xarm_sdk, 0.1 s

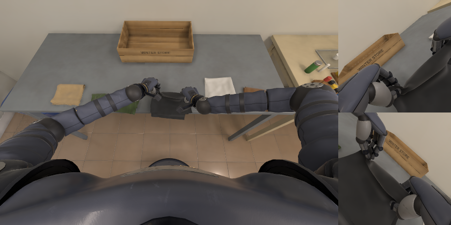R 515 -84 46, 22 10 -97, 93 29 24, 0, tips 16 45 122, 20 61 126, 4 59 126, -13 54 122, -27 55 109. L 555 72 70, 19 -17 -97, -92 31 -24, 0, tips 19 -43 123, 22 -58 126, 4 -56 124, -13 -52 121, -27 -54 109. Base. Head 0 64. Camera 112 0 696, 44 0 -90, 0 -100 0
right.set_servo_cartesian([515.3, -83.5, 46.2, 166.2, -2.0, 107.8])
right.set_gripper_position(0)
right.move_thumb(15.5, 45.2, 121.5)
right.move_index(20.2, 60.8, 125.6)
right.move_middle(4.0, 58.8, 126.0)
right.move_ring(-12.6, 53.7, 122.2)
right.move_little(-27.4, 55.3, 109.4)
left.set_servo_cartesian([555.4, 71.7, 70.3, -166.3, -5.7, -110.2])
left.set_gripper_position(0)
left.move_thumb(18.6, -43.3, 122.5)
left.move_index(21.6, -57.8, 125.5)
left.move_middle(3.9, -55.7, 124.2)
left.move_ring(-12.7, -51.7, 121.2)
left.move_little(-27.4, -53.8, 109.2)
base.move(0.0, 0.0, 0.0)
head.move(0.1, 63.9)

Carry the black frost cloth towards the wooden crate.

right.set_servo_cartesian([521.3, -83.5, 45.0, 166.7, -2.2, 107.9])
right.move_thumb(17.5, 58.8, 115.3)
right.move_index(20.4, 48.6, 121.3)
right.move_middle(4.4, 51.4, 122.7)
right.move_ring(-12.6, 53.4, 122.0)
right.move_little(-27.3, 55.3, 109.4)
left.set_servo_cartesian([562.5, 71.8, 67.2, -166.4, -5.5, -110.0])
left.move_thumb(17.1, -57.7, 116.5)
left.move_index(19.9, -45.9, 120.7)
left.move_middle(4.2, -52.4, 122.5)
